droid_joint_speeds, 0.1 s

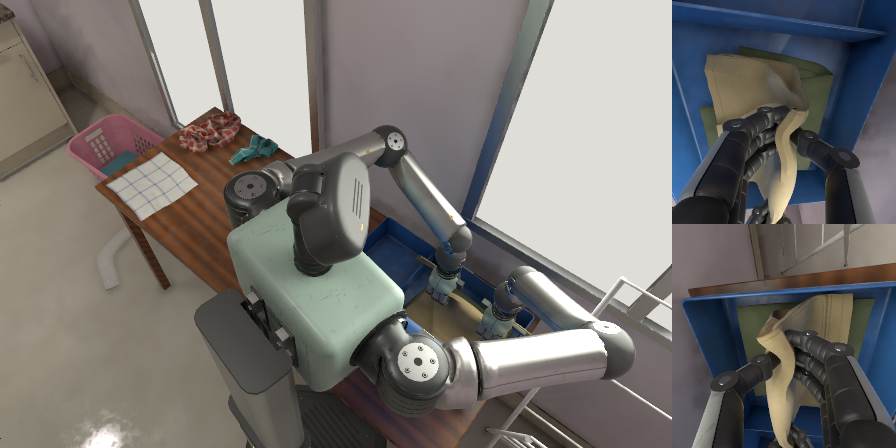R joints 88 35 -123 99 -52 -12 -36, 512 -198 142, 11 1 -99, -98 -15 -11, 6, tips 0 -11 142, 23 8 145, 0 13 147, -23 9 146. L joints 89 -2 -126 86 -54 -6 7, 493 -24 141, 12 1 -99, 98 15 12, 6, tips 0 13 143, 23 -2 146, 0 -11 147, -23 -7 145. Torso joints 903. Base. Camera -210 -386 1452, 38 46 -80, 77 -63 0

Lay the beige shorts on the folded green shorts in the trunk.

[-0.25, -0.22, -0.04, -0.48, 0.21, 0.06, -0.19, 1.00, 0.000, 0.000, 0.000, 0.000, 0.000, 0.000, 0.000, 0.000, 0.000, 0.000, 0.000, 0.000, -0.39, 0.01, 0.09, -0.52, 0.00, -0.10, -0.44, 1.00, 0.000, 0.000, 0.000, 0.000, 0.000, 0.000, 0.000, 0.000, 0.000, 0.000, 0.000, 0.000, 0.052, 0.000, 0.000, 0.00]
